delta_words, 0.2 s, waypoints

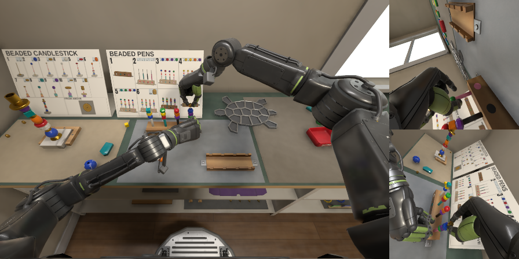R -15 388 452, 0 100 -1, -94 1 35, 1, tips 16 36 124, 16 58 126, 7 45 63, -10 43 56, -22 42 51. L -17 473 419, 0 40 92, -100 1 0, 11, tips 15 -28 124, 15 -65 125, 6 -43 74, -10 -40 66, -21 -39 60. Base. Head 0 50. Camera 561, 0 77 64, 100 0 0

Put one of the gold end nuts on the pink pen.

R right 1 down 2 away 1 close 1t501509497i501491497m500499500r500499500l501499501 L right 1 down 5 away 13 tipaway 0 close 1t500500499i500500500m500500499r500500500l500500500 B500500500
